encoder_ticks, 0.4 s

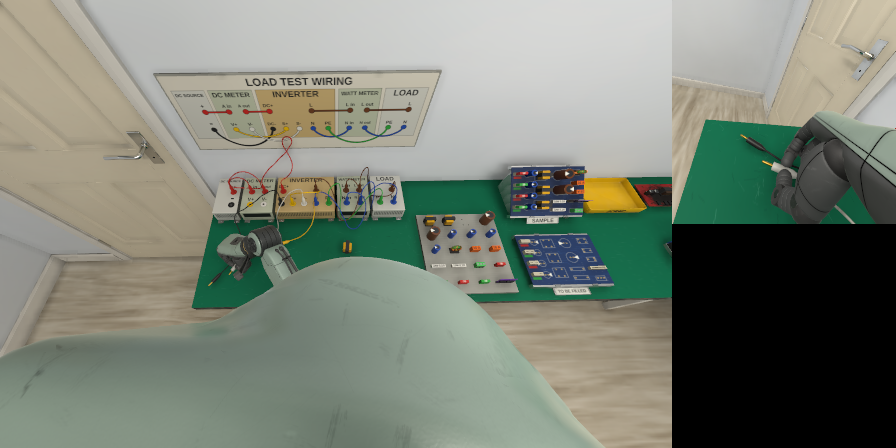R joints -48 -1 102 28 -70 -24, 295 418 37, -21 9 -97, 28 96 3, 0, tips 22 44 128, 25 67 130, 8 54 76, -13 52 68. Torso joints 722. Base. Head 15 61. Camera 93 17 884, 46 12 -88, 26 -97 0
1503,2031,3207,2364,1247,1774,0,22,44,128,25,67,130,8,54,76,-13,52,68,722,0,0,2048,2220,2747

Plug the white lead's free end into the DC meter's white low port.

1439,2048,3301,2152,1202,1821,0,26,64,116,29,47,116,8,54,76,-13,52,68,722,0,0,2048,2221,2747
